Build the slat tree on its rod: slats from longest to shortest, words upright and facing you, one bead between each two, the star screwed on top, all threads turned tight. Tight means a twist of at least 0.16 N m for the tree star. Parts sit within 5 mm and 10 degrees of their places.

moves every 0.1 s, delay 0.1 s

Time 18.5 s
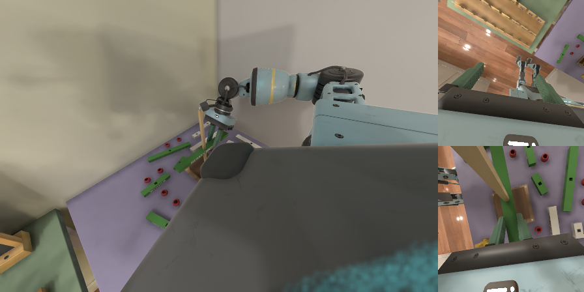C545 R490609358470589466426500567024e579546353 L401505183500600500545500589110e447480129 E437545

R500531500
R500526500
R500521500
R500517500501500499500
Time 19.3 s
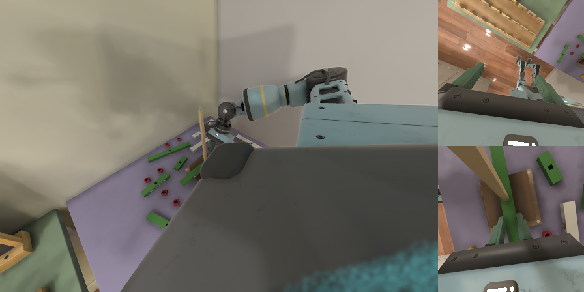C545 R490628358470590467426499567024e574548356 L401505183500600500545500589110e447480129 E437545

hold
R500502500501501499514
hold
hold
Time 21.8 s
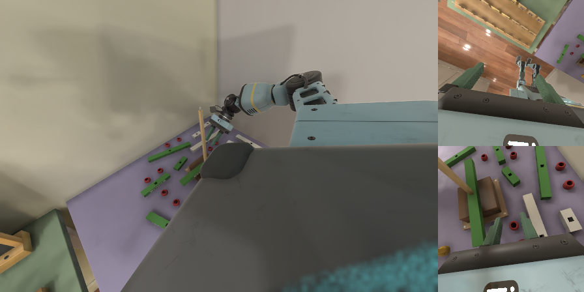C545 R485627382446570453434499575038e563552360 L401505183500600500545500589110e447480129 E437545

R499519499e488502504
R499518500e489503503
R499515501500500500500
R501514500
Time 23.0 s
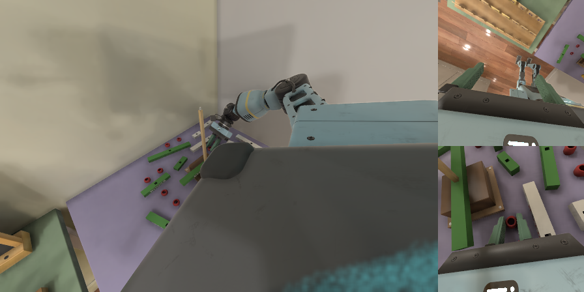C545 R485638382447570453433500574024e557555362 L401505183500600500545500589110e447480129 E437545

R500486499
R499470499500501500500
R498453497500502500500
R497442493500503500500
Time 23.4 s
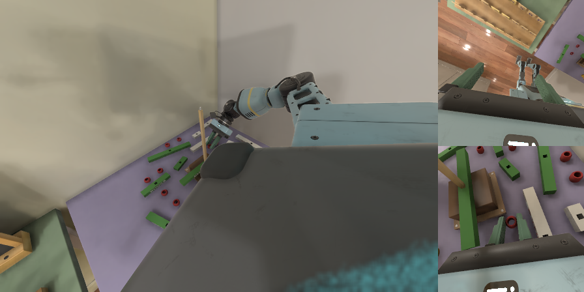C545 R485632381446570453434500575024e561553361 L401505183500600500545500589110e447480129 E437545

R494438488500506500500
R491437483499509500500
R490438481499511500500
R489439480499512500500
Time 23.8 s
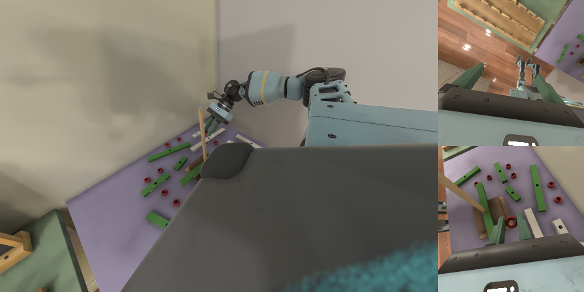C545 R482606377442570459441499581024e574547356 L401505183500600500545500589110e447480129 E437545

R489440479499513500500e519500490
R489440479500513500500
R489440479500511501500
R490442479499510500500
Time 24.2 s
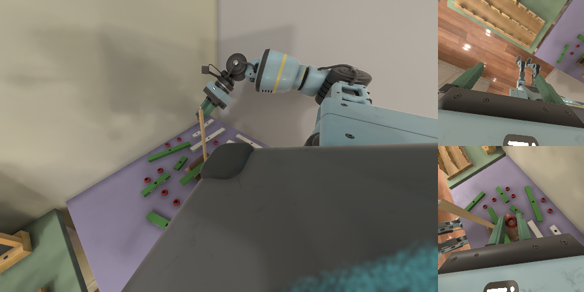C545 R477578368435570471458499591024e582546351 L401505183500600500545500589110e447480129 E437545

R492450479499508500500
R494459479499505500500
R499476478499504500500
R504492477
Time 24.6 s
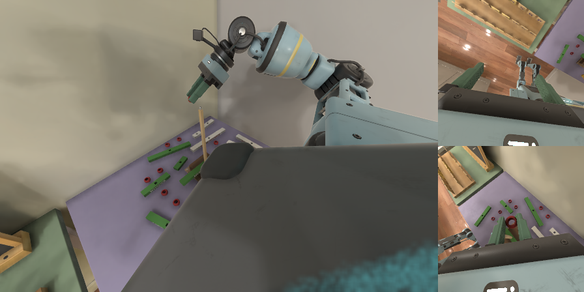C545 R474556359432570478469499595024e581544352 L402505183500600500545500589110e447480129 E437545

R506502481500501501500
R506506487e509505495
R503505493
hold
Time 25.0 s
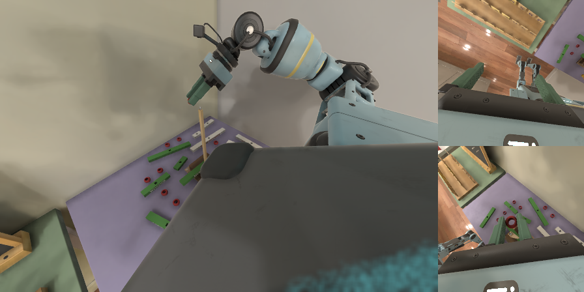C545 R476555350431569480471499596024e584545350 L401505183500600500545500589110e447480129 E437545

R500502500
hold
hold
R502500500
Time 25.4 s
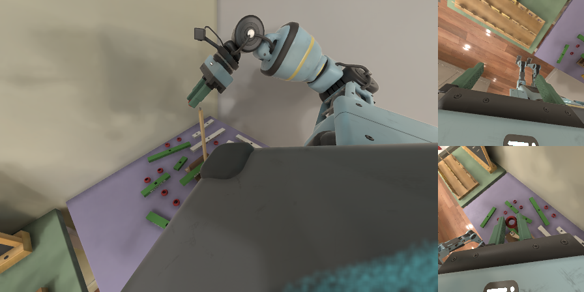C545 R476556350431569480471499596024e585546350 L401505183500600500545500589110e447480129 E437545

R505500500
R506500500
R505499500
R505499501500500499500
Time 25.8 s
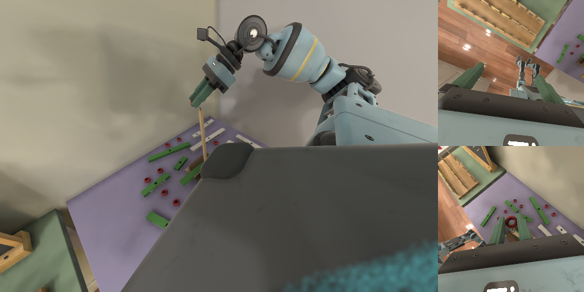C545 R478556350431569480471499596024e586546349 L401505183500600500545500589110e447480129 E437545

R506500501
R506500500
R505501500
R504502500
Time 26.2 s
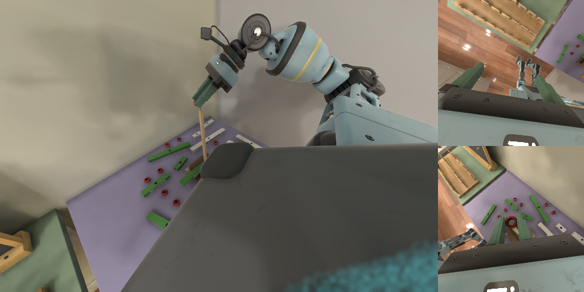C545 R480556350431570480471500596024e588546347 L401505183500600500545500589110e447480129 E437545

R503504500
R501505500
R500506500
R500506500
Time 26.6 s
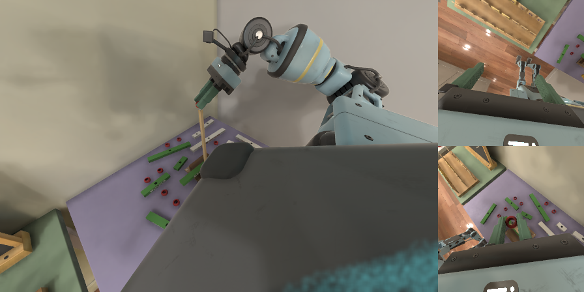C545 R481558350431570480471500596024e589547346 L401505183500600500545500589110e447480129 E437545

R500505500
R500505500
R500505500
R500505500
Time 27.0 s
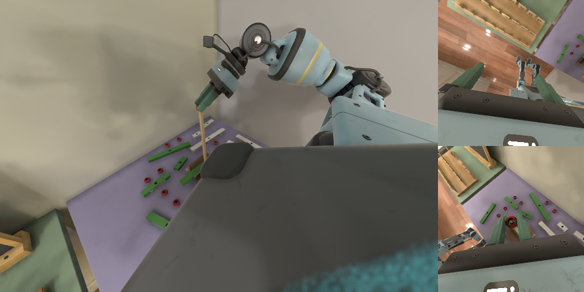C545 R481560350431570480471500596024e590547346 L401505183500600500545500589110e447480129 E437545

R500506500
R500506500
R500505500
hold
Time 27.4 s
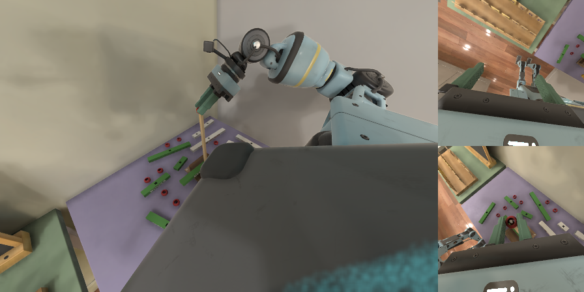C545 R481562350431570480471500596024e591547345 L401505183500600500545500589110e447480129 E437545

hold
hold
R500508500
R500517500
R500526500
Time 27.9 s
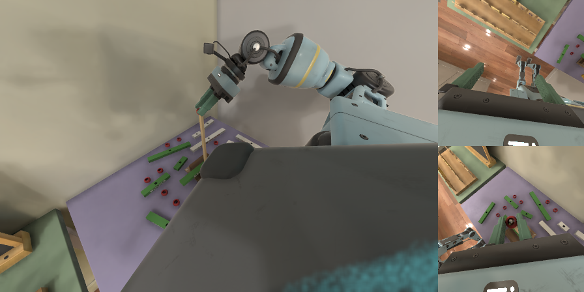C545 R481564350431570480471500596024e591547345 L401505183500600500545500589110e447480129 E437545

R500535500e507504495
R500543500
R500548500
R500552500
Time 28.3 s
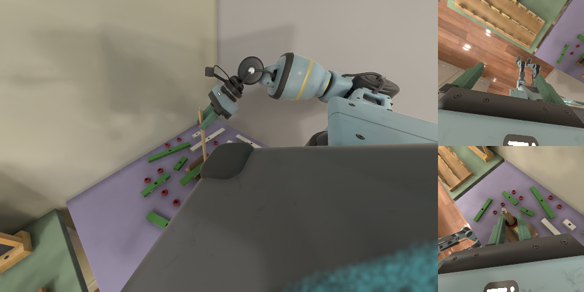C545 R481579350431570480471500596024e593548343 L401505183500600500545500589110e447480129 E437545

R500551500
R500548500e494503505
R500544500
R500539500
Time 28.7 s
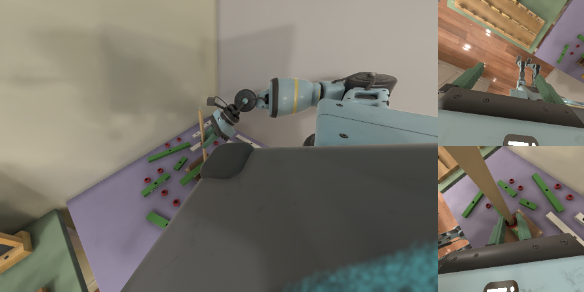C545 R481601350432570480471500596024e592547344 L401505183500600500545500589110e447480129 E437545

R501535500
R500530500
R500525500
R500519500
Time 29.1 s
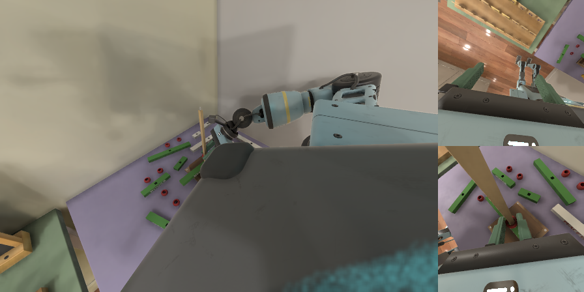C545 R481617350432570480471499596024e588548347 L401505183500600500545500589110e447480129 E437545

R500515500
R500511500
R500506500
R500503500
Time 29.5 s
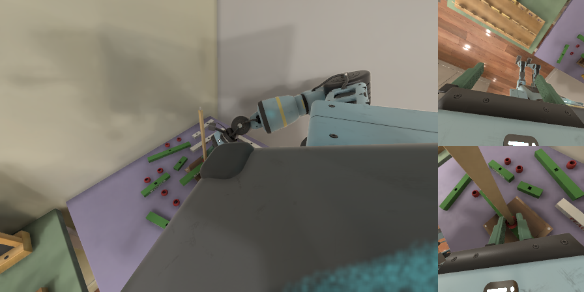C545 R482624350432570480471499596024e586548349 L401505183500600500545500589110e447480129 E437545

hold
hold
hold
R500500500500500500514
hold
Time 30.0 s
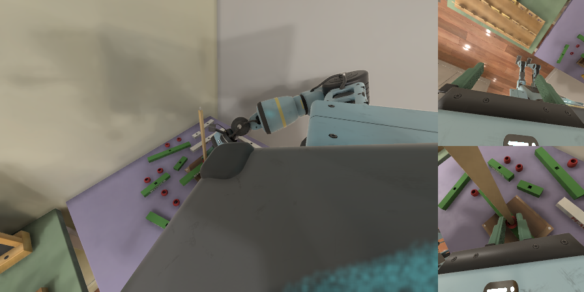C545 R482625350432570480471499596024e585548349 L401505183500600500545500589110e447480129 E437545

hold
hold
R506496502
R516489506e517502487
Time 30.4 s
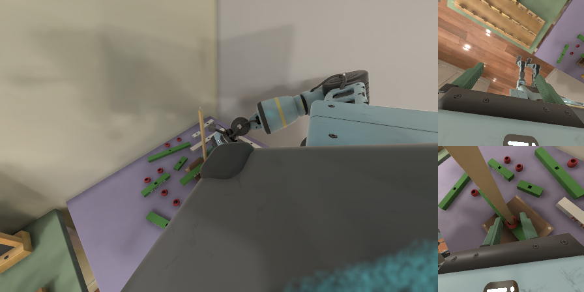C545 R482625350432570480471499596038e585548349 L401505183500600500545500589110e447480129 E437545

R523483514500499498500e523502482
R527479523501498496500e519502483
R521482533502496493500
R509488542503493490500
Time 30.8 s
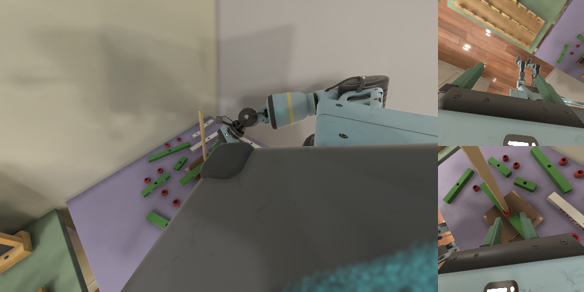C545 R490618356434572479470500595038e593548343 L401505183500600500545500589110e447480129 E437545

R499494550505490488500
R497499557506486487500
R497501558506483489500
R497503556505482492500
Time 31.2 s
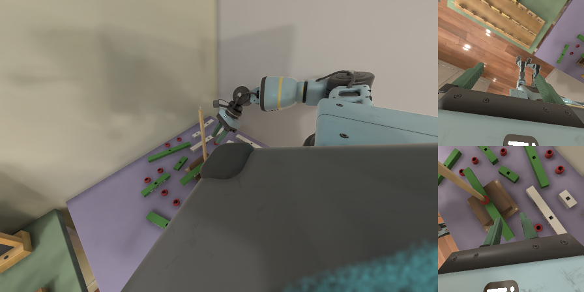C545 R493615377451584476456500590038e583548351 L401505183500600500545500589110e447480129 E437545

R498506552504483495500
R497509546502486497500
R496513538501489499500
R497519527501492500500e459505509
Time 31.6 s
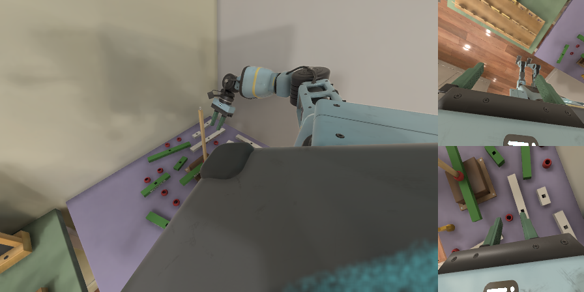C545 R492616400465588469435500576038e561549361 L401505183500600500545500589110e447480129 E437545

R498522516501495500500
R499519508
R500515503
R500507502
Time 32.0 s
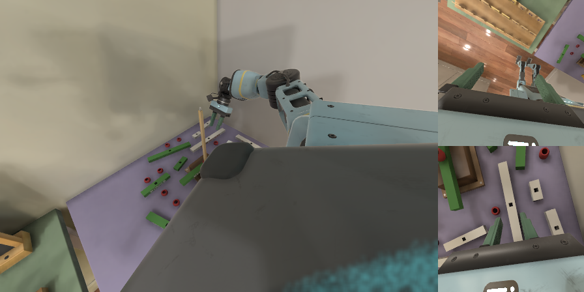C545 R491625408467589467429500570038e547552364 L401505183500600500545500589110e447480129 E437545

hold
hold
R501508500
R501516501
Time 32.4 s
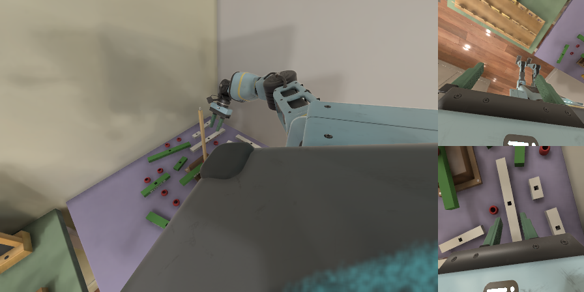C545 R491627408467589467429500570038e546553364 L401505183500600500545500589110e447480129 E437545

R500521501
R500520500
R500518500
R500514500
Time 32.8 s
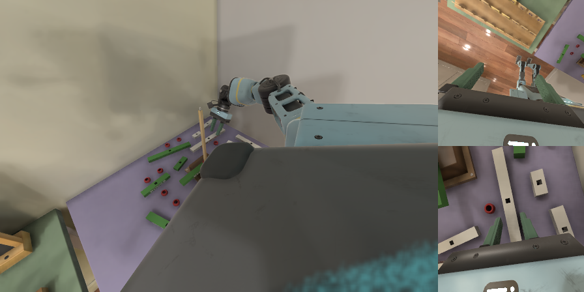C545 R491634408468589467429500570038e543556363 L401505183500600500545500589110e447480129 E437545

R500509500
R500505500
hold
R500501500500500500474
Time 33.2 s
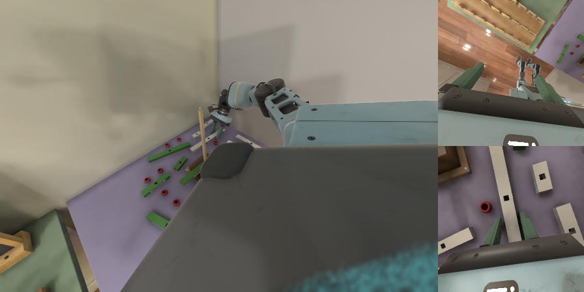C545 R491639408468589467429500570038e541559363 L401505183500600500545500589110e447480129 E437545

hold
hold
hold
R500497500
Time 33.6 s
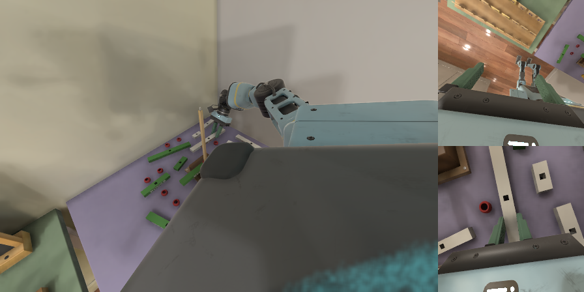C545 R491639408468589467429500570025e541559363 L401505183500600500545500589110e447480129 E437545

R500485499
R499470498
R497453495500499500500
R495442490499499501500
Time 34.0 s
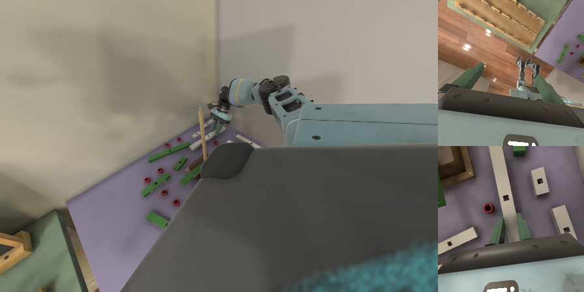C545 R491633408468589468429500570024e544555363 L401505183500600500545500589110e447480129 E437545

R493438485499499501500
R491438481498499501500
R489439476498499501500
R488441473498499501500
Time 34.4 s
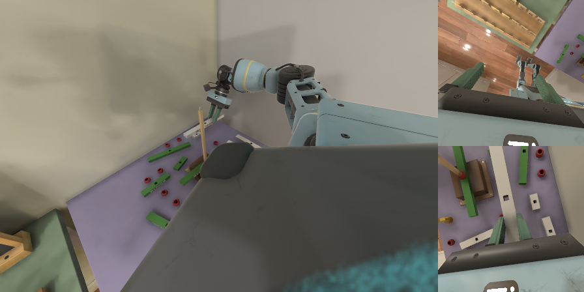C545 R488607402467588466428499569024e555547362 L401505183500600500545500589110e447480129 E437545

R489443470499499501500
R490445466
R493448462500500499500
R496450459501500498500
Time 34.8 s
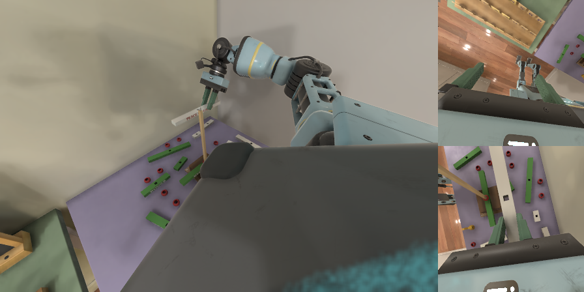C545 R483581389466587465428499569024e562544361 L401505183500600500545500589110e447480129 E437545

R502453456
R509457454500500499500
R517464456500499499500
R522473460499498500500
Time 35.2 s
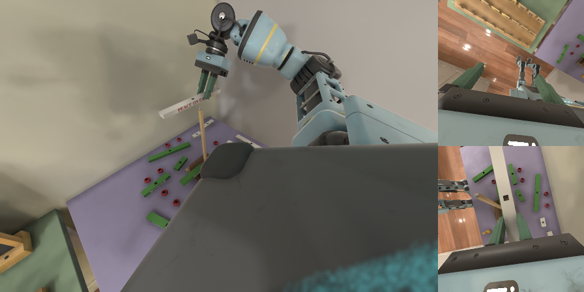C545 R483561370467589467428499569024e566542359 L401505183500600500545500589110e447480129 E437545

R520487465
R514499471498498500500
R506508481e509508496
R500511490499499500500e505508498 Le501499501
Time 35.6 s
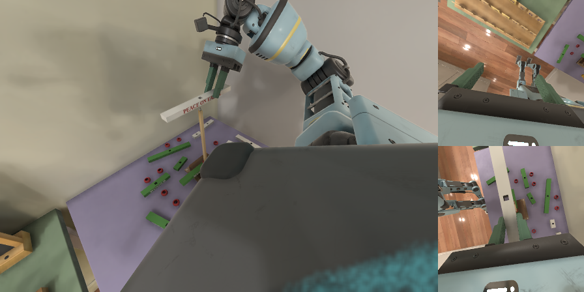C545 R491554355468589466426499568024e573544356 L401505183500600500545500589110e447481129 E437545

R499507496
R499503499
hold
R500500500
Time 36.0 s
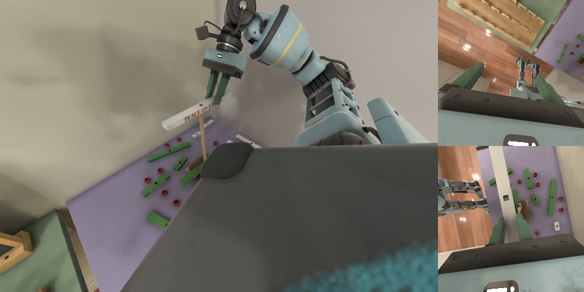C545 R492557352468588465426500567024e575545356 L401505183500600500545500589110e447480129 E437545

hold
R499500502
R499499505
R498499506
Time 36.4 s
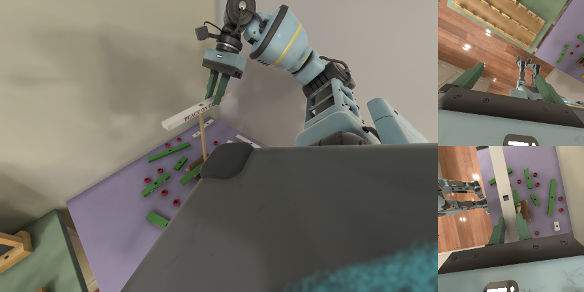C545 R491557353468588465426500567024e575545356 L401505183500600500545500589110e447480129 E437545

R498500505
R498500505501500500500
R499500505
R499499505
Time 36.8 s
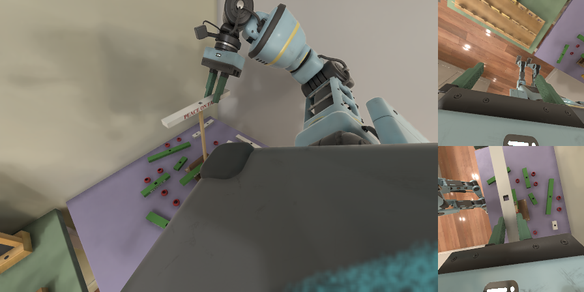C545 R491557355468589466426499567024e574545356 L401505183500600500545500589110e447480129 E437545

R498500506
R498500506
R499500505
R499501504
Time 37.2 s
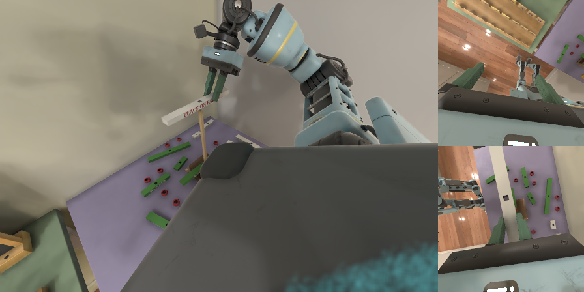C545 R490557357469589466426500567024e573544357 L401505183500600500545500589110e447480129 E437545

R499503504
R499505502
R500506500
R500506500
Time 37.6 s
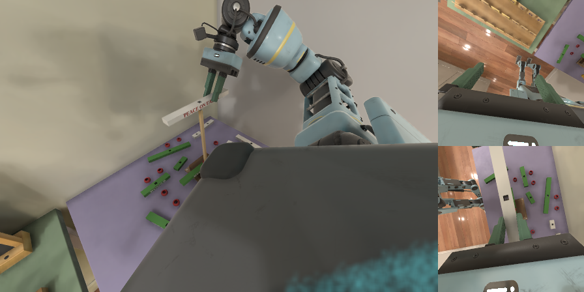C545 R490558358468589466426499567024e572544357 L401505183500600500545500589110e447480129 E437545

R500505500
R500505500
R500505500
R500506500
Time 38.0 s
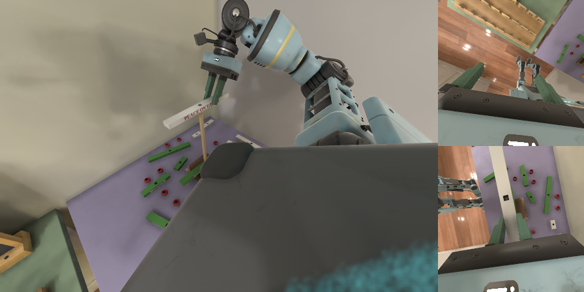C545 R490561359468589466426499567024e573545356 L401505183500600500545500589110e447480129 E437545

R500506500
R500505500
R500504500
R500503500
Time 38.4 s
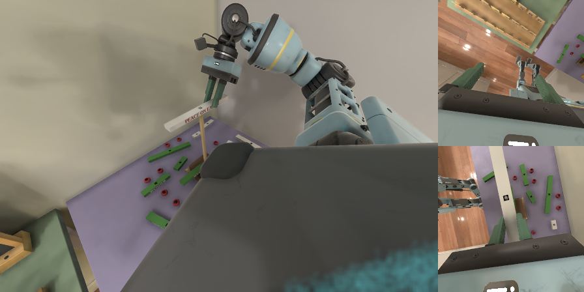C545 R490563359469589466426499567024e574545356 L401505183500600500545500589110e447480129 E437545

hold
R501500500500500499500
hold
R500500500
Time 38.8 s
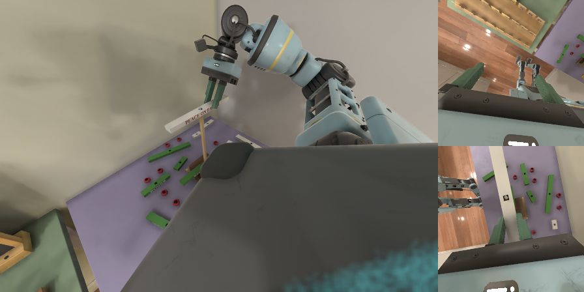C545 R490564359469589466426500567024e574546356 L401505183500600500545500589110e447480129 E437545

R500501500
R500509500
R500518500
R500530500501500500500
R500540500
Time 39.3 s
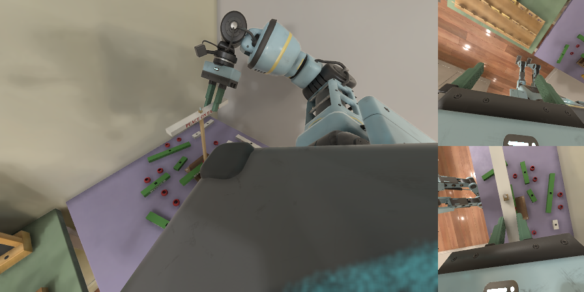C545 R490568359469589466426500567024e575546355 L401505183500600500545500589110e447480129 E437545

R500548500
R500553500
R500554500501500500500e505505496
R501551500501500499500e502504498
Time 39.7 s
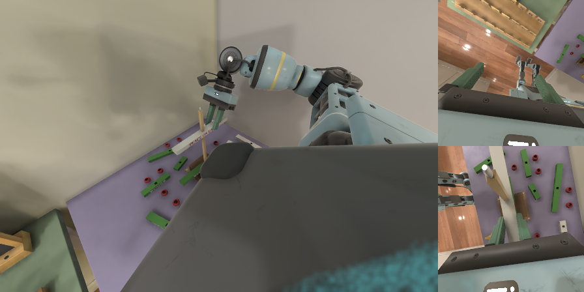C545 R490588358470589467426500567024e579548353 L401505183500600500545500589110e447480129 E437545

R501546499e499502500
R500541499e498501501
R500535500e496501502
R500529500
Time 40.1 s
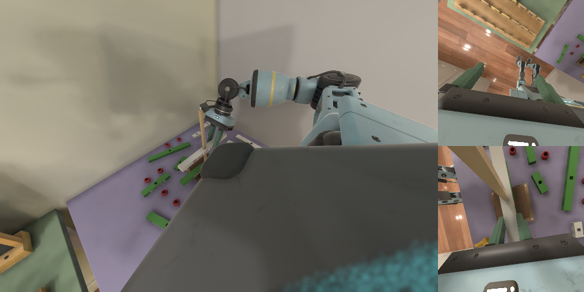C545 R490609358470590468426499567024e579549353 L401505183500600500545500589110e447480129 E437545

R500523500
R500518500501500500500
R500512500
R500507500
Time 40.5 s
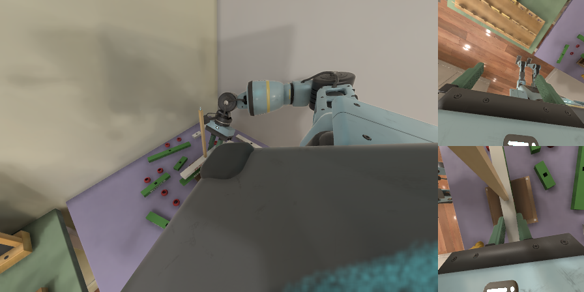C545 R490620358471590468426499567024e578549354 L401505183500600500545500589110e447480129 E437545

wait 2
R500500500
hold
R500500500500500500514
hold
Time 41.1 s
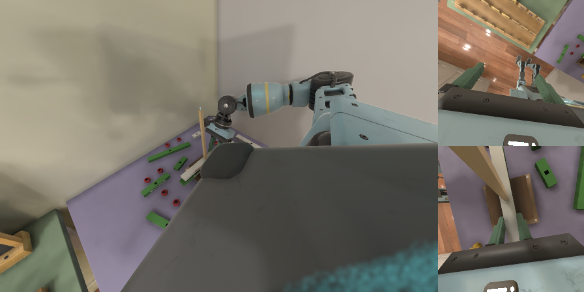C545 R490622358470590468425499567024e577549354 L401505183500600500545500589110e447480129 E437545

hold
hold
R501498501
R507490508
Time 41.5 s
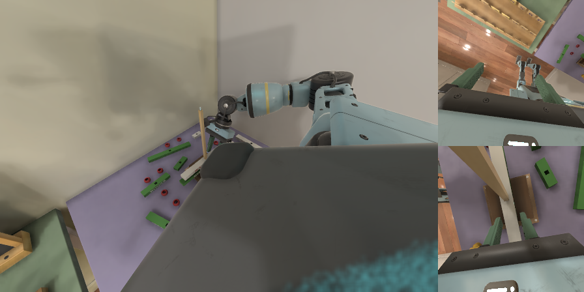C545 R490622358471590468426499567038e577549354 L401505183500600500545500589110e447480129 E437545

R513482516499501500500
R517478523498502501500
R517478528498503502500
R510486527497505503500
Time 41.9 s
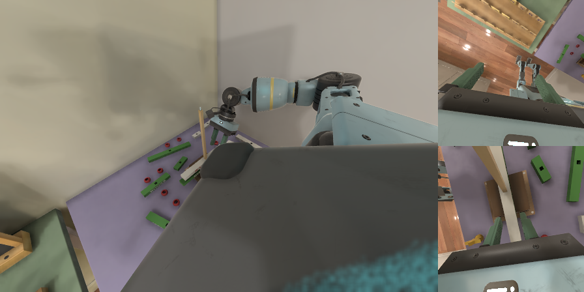C545 R495615365469590468427499568038e581550352 L401505183500600500545500589110e447480129 E437545

R501496525494508506500e499504499
R494506528491513510500
R489512534490517513500
R489514536491517512500
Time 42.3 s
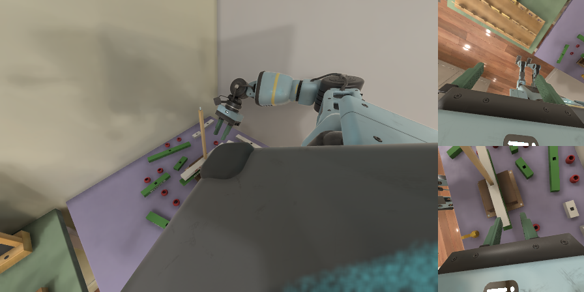C545 R497612377457583465436499577038e581551352 L401505183500600500545500589110e447480129 E437545

R490515534493514510500
R493520526496509507500
R496526517498505504500
R498524509500503502500
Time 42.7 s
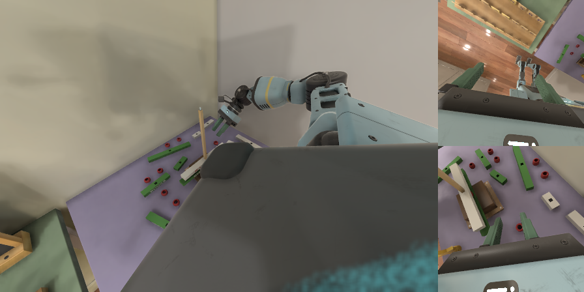C545 R493620391438571467453500588038e574550356 L401505183500600500545500589110e447480129 E437545

R499517503
R500509500
R500503499500500500500
hold
